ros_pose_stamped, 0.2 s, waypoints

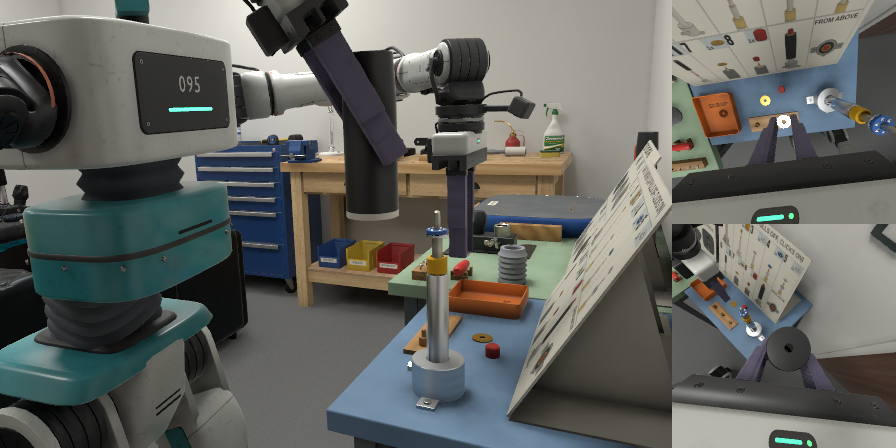R 443 -135 1132, 43 25 -87, 50 -86 0, 49. L 483 150 964, 1 0 -100, -12 -99 0, 25. Base. Camera 580 -641 1167, -34 92 -20, 94 33 -4
right_pose: {position: {x: 0.4433, y: -0.1354, z: 1.1317}, orientation: {x: -0.933, y: -0.251, z: -0.250, w: 0.068}}
right_gripper: {position: 0.0494}
left_pose: {position: {x: 0.4832, y: 0.1504, z: 0.9642}, orientation: {x: 0.998, y: -0.061, z: 0.003, w: 0.000}}
left_gripper: {position: 0.0248}
base: {forward: 0.0000, left: 0.0000, turn_left: 0.000}

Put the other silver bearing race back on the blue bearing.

right_pose: {position: {x: 0.4429, y: -0.1353, z: 1.1327}, orientation: {x: -0.933, y: -0.251, z: -0.250, w: 0.067}}
right_gripper: {position: 0.0393}
left_pose: {position: {x: 0.4823, y: 0.1406, z: 1.0180}, orientation: {x: 0.998, y: -0.062, z: 0.000, w: -0.001}}
left_gripper: {position: 0.0002}
base: {forward: -0.0001, left: 0.0000, turn_left: 0.000}
